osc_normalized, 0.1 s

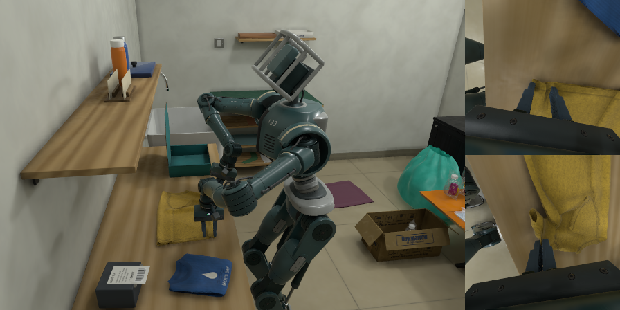R 323 -106 61, 38 0 -93, 93 0 38, 4. L 370 138 14, 0 0 -100, 100 -1 0, 30. Base. Camera 438 1266 866, -13 -90 -42, -99 14 0

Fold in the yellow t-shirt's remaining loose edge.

[0.000, 0.000, 0.000, 0.000, 0.000, 0.000, 0.90, 0.004, 0.002, -0.003, 0.000, 0.000, 0.000, 0.57, 0.000, 0.000, 0.000]
